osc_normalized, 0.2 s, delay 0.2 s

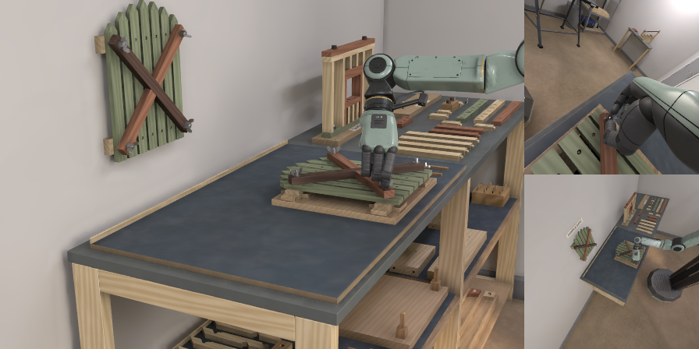R 597 -40 81, 1 1 -100, 11 99 1, 5, tips 22 39 129, 24 74 131, 8 53 90, -13 48 80. Base. Camera 725 1496 580, 9 -95 -29, -100 -8 -2

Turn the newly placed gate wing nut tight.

[-0.003, -0.003, -0.002, -0.001, -0.009, -0.495, 0.91, 0.000, 0.000, 0.000, 0.000, 0.000, 0.000, 0.000, 0.000, 0.000, 0.000, 0.000, 0.000, 0.000, 0.000, 0.000]
